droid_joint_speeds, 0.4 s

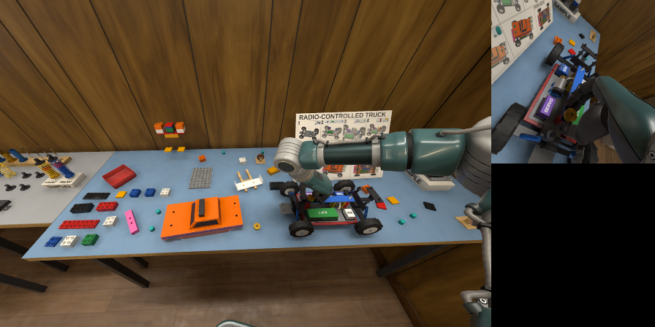R joints 109 25 -121 104 84 -99 153, 512 -132 931, 1 -3 -100, 19 -98 3, 27, tips 15 26 124, 24 68 125, 6 67 126, -10 42 57, -22 42 51. Torso joints 665. Base. Camera 136 15 1393, 72 15 -68, 21 -98 0

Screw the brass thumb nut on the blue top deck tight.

[0.21, 0.54, -0.20, 0.70, -1.03, 0.84, -1.36, 0.69, 0.000, 0.000, 0.000, -0.002, 0.000, 0.000, 0.000, -0.002, 0.000, 0.000, 0.000, 0.009, 0.001, -0.003, 0.009, 0.000, 0.000, 0.000, 0.000]
